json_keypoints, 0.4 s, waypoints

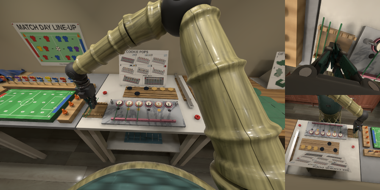R 540 336 60, 1 0 -100, -1 -100 0, 3. Camera 135 4 503, 75 3 -66, 4 -100 0
{"arm": {"points": [539.0, 336.2, 180.5, 540.1, 347.4, 60.5, 539.9, 324.6, 60.5]}}

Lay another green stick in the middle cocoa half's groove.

{"arm": {"points": [529.5, 183.4, 199.9, 530.3, 193.0, 79.9, 530.2, 173.0, 80.0]}}
